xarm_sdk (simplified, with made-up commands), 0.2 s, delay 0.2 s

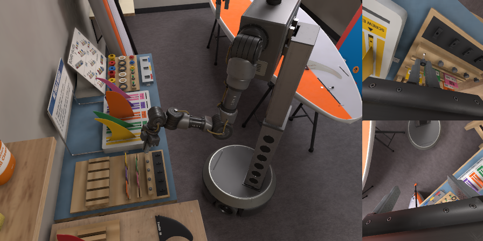R 302 -96 507, 0 0 -100, 0 100 0, 110. L 401 555 64, 21 29 -93, -81 59 0, 13. Base. Camera -126 1166 1105, 32 -60 -73, -89 -46 -1
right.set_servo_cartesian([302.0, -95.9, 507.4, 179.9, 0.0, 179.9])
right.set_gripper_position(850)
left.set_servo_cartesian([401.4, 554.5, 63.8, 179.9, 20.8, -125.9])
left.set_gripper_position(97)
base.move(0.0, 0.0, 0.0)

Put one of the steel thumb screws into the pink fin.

right.set_servo_cartesian([301.9, -95.8, 507.4, 179.9, 0.0, 179.9])
left.set_servo_cartesian([451.2, 498.6, 83.8, 180.0, 20.7, -125.9])
left.set_gripper_position(0)
base.move(-0.2, 0.0, 0.0)
